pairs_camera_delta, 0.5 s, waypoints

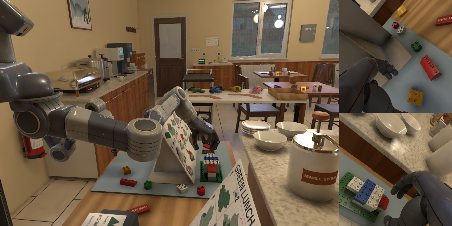R 140 138 912, 2 96 29, 99 1 -13, 42, tips 14 18 124, 23 75 125, 6 75 125, -10 40 66, -21 39 60. L -195 181 987, 6 94 35, -96 -4 28, 77, tips 15 -1 125, 24 -93 126, 6 -93 125, -10 -41 66, -21 -39 60. Base. Camera 548, -3 -96 -29

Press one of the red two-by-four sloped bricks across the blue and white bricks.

R: position x=+0 y=+0 z=+0 grip=+1 thumb thumb_x=+0 thumb_y=+0 thumb_z=+0 index index_x=+0 index_y=+0 index_z=+0 ring ring_x=+0 ring_y=+0 ring_z=+0 little little_x=+0 little_y=+0 little_z=+0 | L: position x=+26 y=+67 z=-72 rotation rx=-3.5 ry=+2.0 rz=+2.9 thumb thumb_x=+0 thumb_y=+1 thumb_z=+0 index index_x=+0 index_y=+1 index_z=+0 middle middle_x=+0 middle_y=+0 middle_z=+0 ring ring_x=+0 ring_y=+0 ring_z=+0 little little_x=-1 little_y=+0 little_z=+0 | base forward=+0 left=+0 turn_left=+0.0
